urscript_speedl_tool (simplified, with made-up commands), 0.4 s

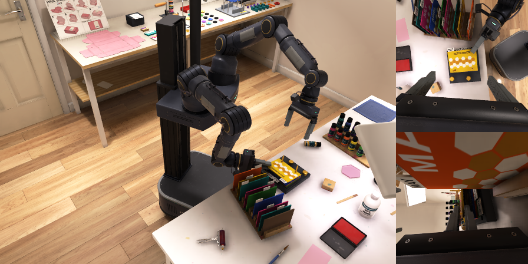R 317 1016 985, 99 13 -10, -14 98 -10, 10. L 413 829 1011, -22 94 -26, -45 14 88, 110. Base. Camera 1826, 0 64 77, 100 0 0

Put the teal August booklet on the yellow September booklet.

right: speedl(in_tool([0.001, -0.001, -0.118, 0.00, 0.00, 0.00]), a=5)
right: rq_move(232)
left: speedl(in_tool([0.000, 0.000, 0.000, 0.00, 0.00, 0.00]), a=5)
left: rq_move(0)
set_base([0.000, 0.000, 0.000])
